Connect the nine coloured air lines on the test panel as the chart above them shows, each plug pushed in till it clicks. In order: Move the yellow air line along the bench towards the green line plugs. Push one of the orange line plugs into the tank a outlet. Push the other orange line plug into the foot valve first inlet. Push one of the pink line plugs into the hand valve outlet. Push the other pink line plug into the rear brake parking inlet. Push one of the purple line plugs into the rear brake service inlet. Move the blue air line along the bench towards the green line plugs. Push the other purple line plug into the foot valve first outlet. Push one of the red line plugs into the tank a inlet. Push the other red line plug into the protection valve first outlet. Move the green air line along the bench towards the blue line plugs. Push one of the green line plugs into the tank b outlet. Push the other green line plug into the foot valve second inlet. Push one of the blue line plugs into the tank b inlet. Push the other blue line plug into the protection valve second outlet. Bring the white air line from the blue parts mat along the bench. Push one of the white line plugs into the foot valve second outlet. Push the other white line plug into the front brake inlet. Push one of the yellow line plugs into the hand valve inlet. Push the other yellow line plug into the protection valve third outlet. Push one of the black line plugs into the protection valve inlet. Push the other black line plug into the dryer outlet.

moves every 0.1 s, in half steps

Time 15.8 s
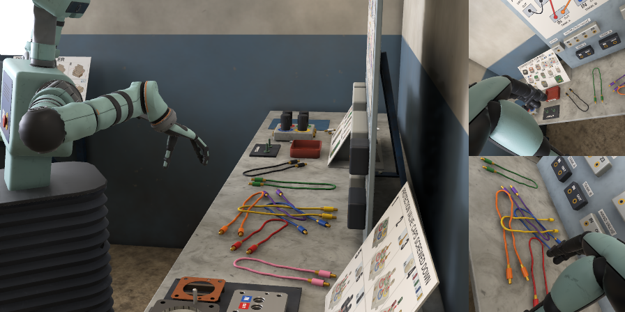C516 R466616626500600500591500541081t513490603i518589604m503590605e401576557 L421502703500600500409500459081t513510603i518411604m503411605e369501747

R498496501 L497498502
B502499496
B508495487
R498498501 B516489474
B523484461
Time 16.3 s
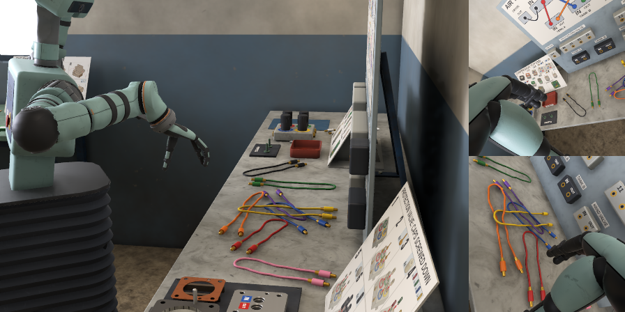C516 R467616619501600500593499536081t513490603i518589604m503590605e400576555 L426502699501600499407501464081t513510603i518411604m503411605e376501746

B529479450
B535475441
B539472434
B541469428
B543468426
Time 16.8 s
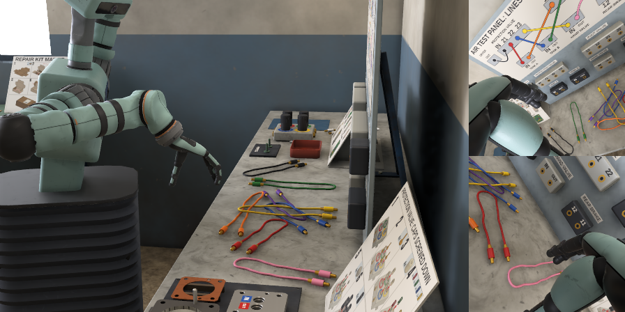C516 R474616586500600500599500512081t513490603i518589604m503590605e392577541 L454502673500600499401500488081t513510603i518411604m503411605e413501732

L493496497 B543468427
B541469429
B538472434
B534476441
B529480451
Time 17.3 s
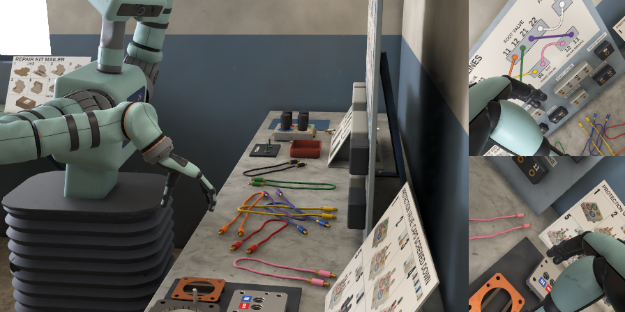C516 R472617551500600500599500487081t513490603i518589604m503590605e380577529 L474502640500600500401500513081t513510603i518411604m503411605e450501708

B522484462
B515489475
B508495488
hold
hold
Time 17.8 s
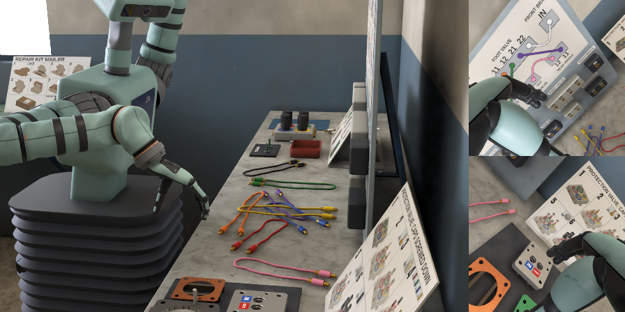C516 R470616543500600500598500480081t513490603i518589604m503590605e376577525 L477502631500600500402500520081t513510603i518411604m503411605e461501698

hold
hold
hold
hold
hold
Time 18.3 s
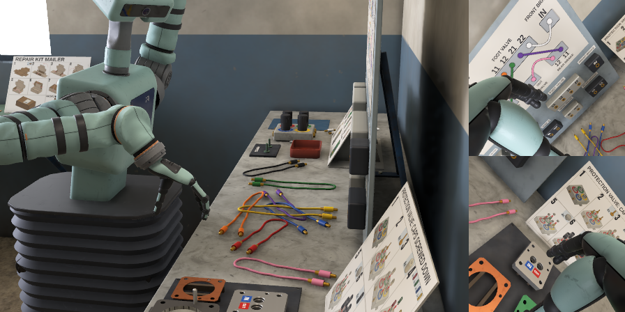C516 R470616543500600500598500480081t513490603i518589604m503590605e376576525 L478502632500600500402500520081t513510603i518411604m503411605e461501698

hold
hold
hold
L500500500
L503504498501502502500
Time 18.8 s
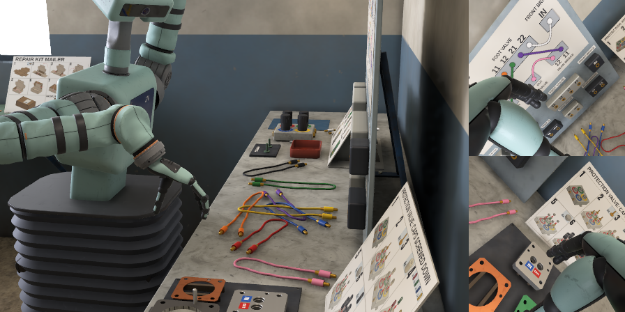C516 R470616543500600500598500480081t513490603i518589604m503590605e376576525 L478502632500600500402500520081t513510603i518411604m503411605e461501698

L509512492500506504500
L515522486499512510500e527510498
L519534482497516514500e535514500
L521542473494518517500e547518500
L519550465491522524500e556524500
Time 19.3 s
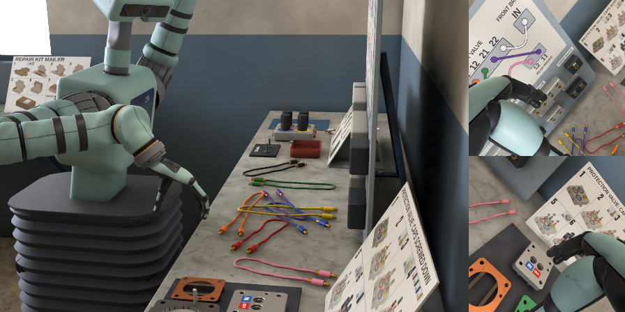C516 R470616543500600500598500480081t513490603i518589604m503590605e376577525 L482512625487599498406488533081t513510603i518411604m503411605e469504698

L513558460486524531500e563532500
L506562455479524538500e571542502
L492562451471524550500e576550506
L476554452465522563500e580558509
L466540455461514575500e583570514
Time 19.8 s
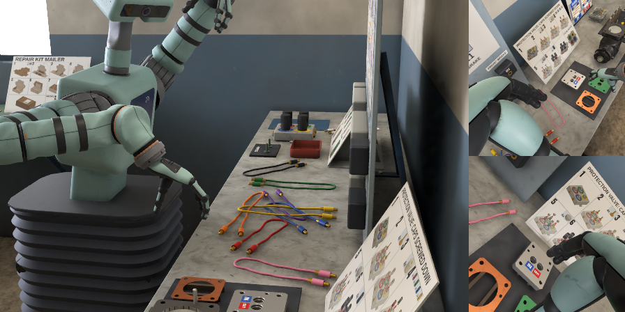C516 R470616543500600500598500480081t513490603i518589604m503590605e376577525 L480527612448584485425464556081t513510603i518411604m503410605e488516699

L461518462459506587500e580578518
L463494473458500602500e579590523
L477468485460492617500e575600528
L505448497468484631500e568610529
L543438509477478642500e560620539
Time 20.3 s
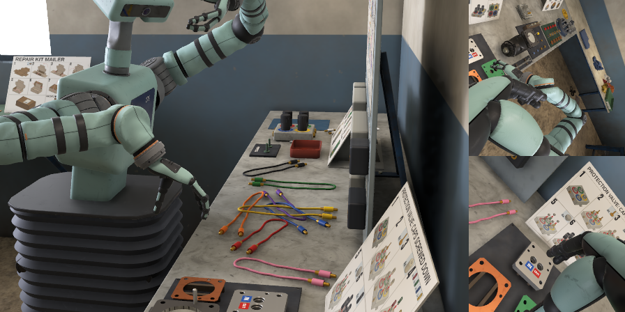C516 R470616543500600500598500480081t513490603i518589604m503590605e376577525 L474519604409481462483435574081t513510603i518411604m503410605e508540705

L584442520487474650500e548620541
L622466530495474656500e536628546
L651504536503476658500e524630548
L666552541511478659500
L661602544518480656500
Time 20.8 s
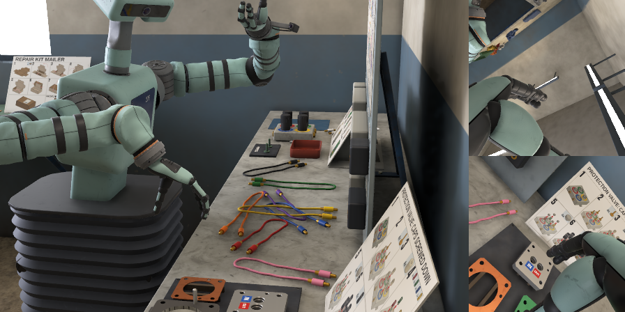C516 R470616543500600500598500480081t513490603i518589604m503590605e376577525 L511515611504414449546456577081t513510603i518411604m503410605e516573718

L640646547524482653500e487618552
L606678553527484644500e475612552
L573696561531484635500e466600553
L544696569531480623500e461584551
L515690577534480612500e457574549
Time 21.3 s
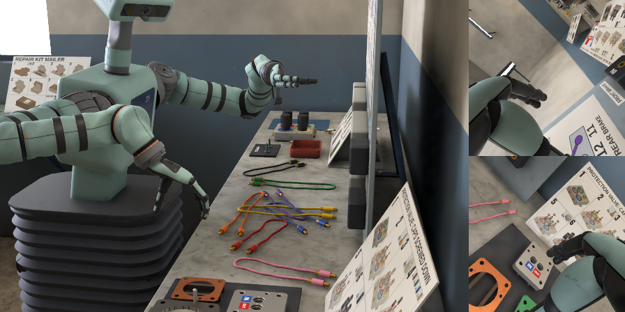C516 R470616543500600500598500480081t513490603i518589604m503590605e376577525 L541572628584509447551514585081t513510603i518411604m503410605e509601733

L487676580534482601500e456562547
L464658580534484589500e456552543
L449636579533486578500e458544539
L443614576531488568500e460536535
L441592570529490557500e464528529
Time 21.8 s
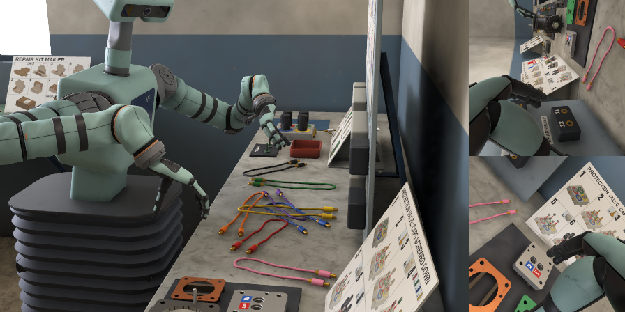C516 R470616543500600500598500480081t513490603i518589604m503590605e376577525 L528614650556577471526517595081t513510603i518411604m503410605e496616745

L443570561528494546500e468520524
L450554553522496538500e472516519
L460540542518496526500e479512515
L471526529513498518500e487506510
L482514517507498512500e494502506
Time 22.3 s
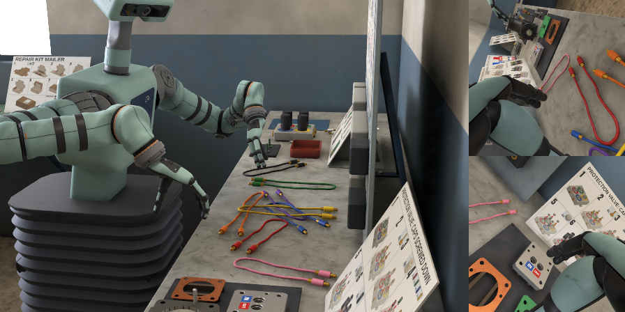C516 R470616543500600500598500480081t513490603i518589604m503590605e376577525 L516627662534593486520508598081t513510603i518411604m503410605e488621750

L492504510e499500503
L498498504501500502500e502498499
L498496501e502498496
hold
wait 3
L498496504
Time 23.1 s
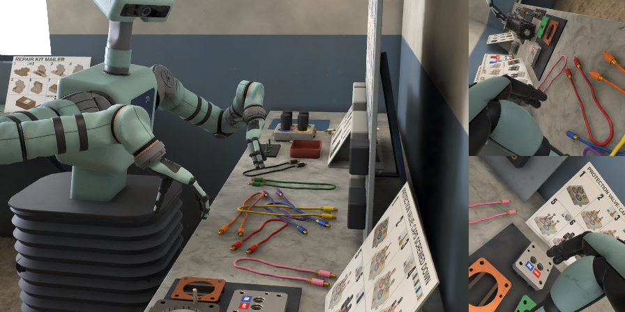C516 R470616543500600500598500480081t513490603i518589604m503590605e376577525 L516627662532594487519507598081t513510603i518411604m503410605e488621751

hold
L498496501
hold
hold
L497512502502500499500t500496501i500504501m500504500
L497528502t500490501i500510501m500510500
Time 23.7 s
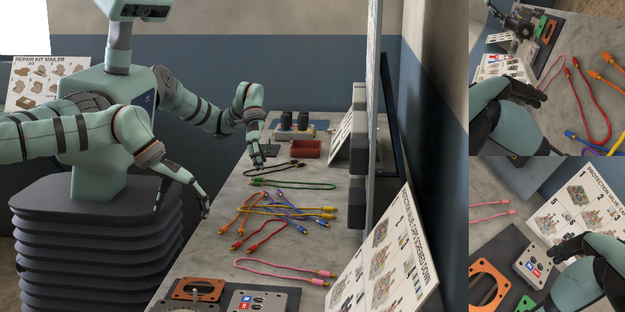C516 R470616543500600500598500480081t513490603i518589604m503590605e376577525 L516629663533594488519506598081t513508604i518414605m503413605e488621751

L497540502t500489501i500512501m500512500
L499548503t500487500i500512500m500512500
L499552503t500489500i500511500m500512500e465540493
L498552501t500489500i500511500m500512500e464540491
L498548501t500487500i500511500m500512500e467532492
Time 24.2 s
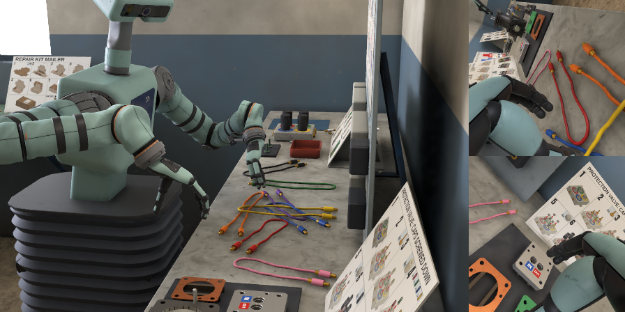C516 R470616543500600500598500480081t513490603i518589604m503590605e376577525 L516642663532594488519506598049t513492605i518431606m503430605e479631750

L499544503t500488500i500511500m500512500
L498538501t500491500i500506500m500505500
L498532501t500497500i500505500m500505500
L498524501t500501500i500502500m500501500
L499516503t500492498i500508498m500505499
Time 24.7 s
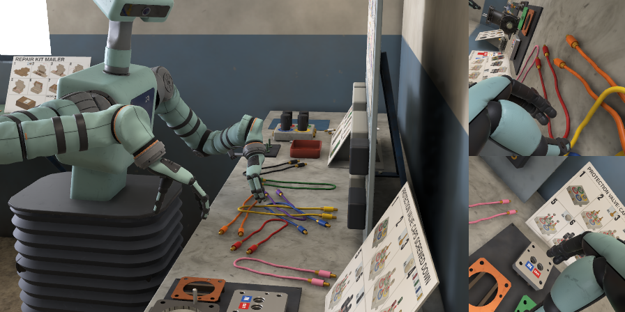C516 R470616543500600500598500480081t513490603i518589604m503590605e376577525 L516653663533594488520506598027t513481605i518442606m504441605e473636749

Lt500498500i500501500m500501500
L497500502t500492498i500505499m500503499
Lt500502501i500497501m500499501
Lm500499500
L500498500
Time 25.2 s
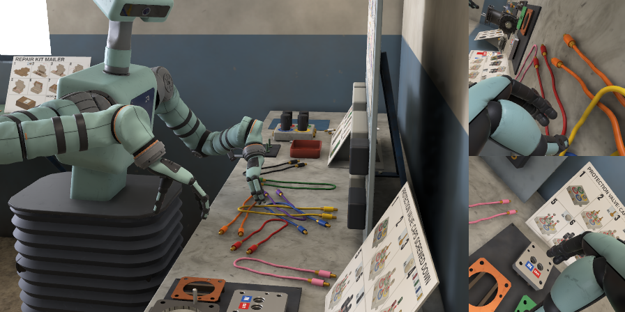C516 R470616543500600500598500480081t513490603i518589604m503590605e376577525 L516654663533594488519506598023t513478605i518443606m504442605e472637749

L501512495
L501526490
L500530493e484520484
L499530498
L498524501
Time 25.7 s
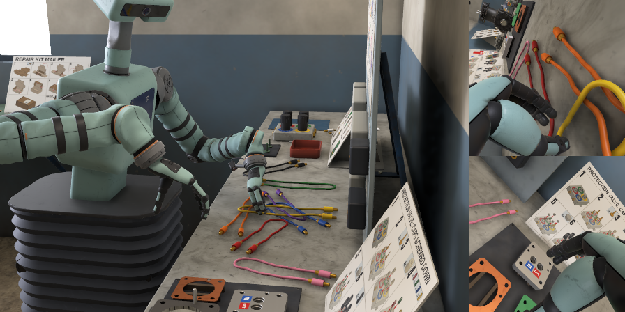C516 R470616543500600500598500480081t513490603i518589604m503590605e376577525 L516662661532594488519506598024t513479605i518443606m504442605e469640746

L498516501498500501500
L499510503
L499506503
L498502501
hold
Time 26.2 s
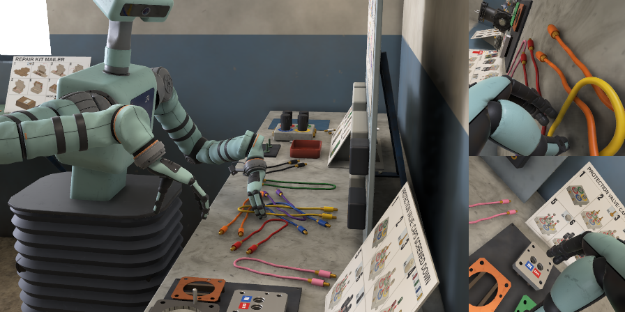C516 R469616543500600500598500480081t513490603i518589604m503590605e376577525 L516664661532594487519507598024t512479605i518443606m504442605e467641745

hold
Lt501496500i500504500m500502501
Lt501493500i500506500m500504501
Li500506500m500505500
Lt501493500i500507500m500506500
Lt501494500i500506500m500506500
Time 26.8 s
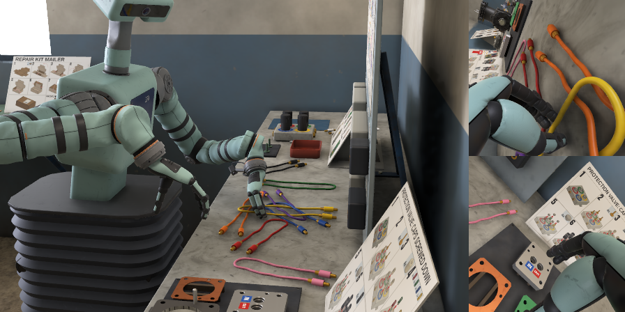C516 R470616543500600500598500480081t513490603i518589604m503590605e376577525 L516664661532594487519507598014t512474605i518448606m504446606e467641745

Lt501494500i500507500m500506500
Lt500494499i500508499m500506499
Lt500494499i500508498m500506499
Lt500494500i500508498m500506500
Lt500498500m500506500
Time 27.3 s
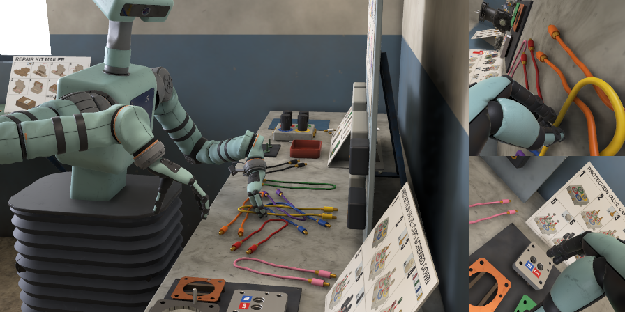C516 R470616543500600500598500480081t513490603i518589604m503590605e376577525 L516664661532594487520507598002t513468605i518455606m503454606e467641745

Lm500507499
Lt500493498i499504499m500504498
Lt501488497i499506498m500504497
Lt501484495i499509497m501505497
Lt502482494i499510496m501507496
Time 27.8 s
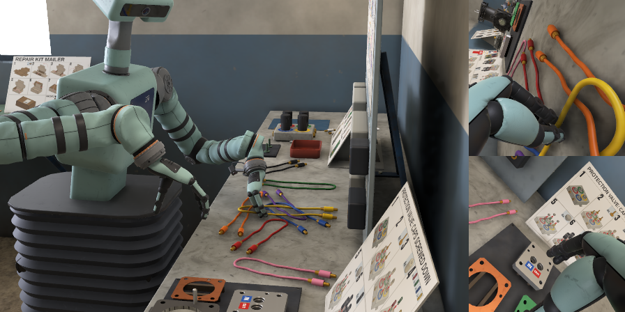C516 R470616543500600500598500480081t513490603i518589604m503590605e376577525 L516664661532594487520507598000t512468606i518456606m503455607e467641745

hold
hold
L499490503
L499478503m500507497
L498466501t501486496i499509497m500506497
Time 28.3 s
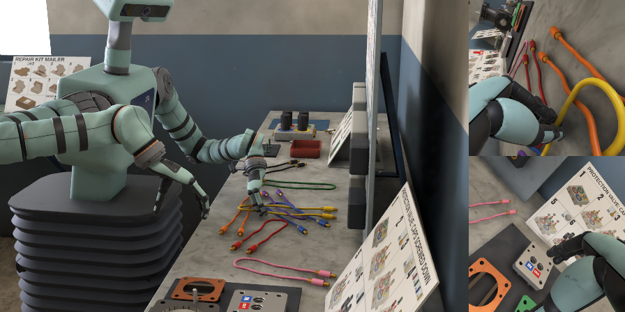C516 R470616543500600500598500480081t513490603i518589604m503590605e376577525 L516662661532594487520507598000t513467605i518456606m504455607e468640746

L498458501t501490497i499507498m500505498
L498452501t501491497i499506498e524484505
L499448503e527482503
L498446501t501490497i499506498e530478503
L500446500e533476504
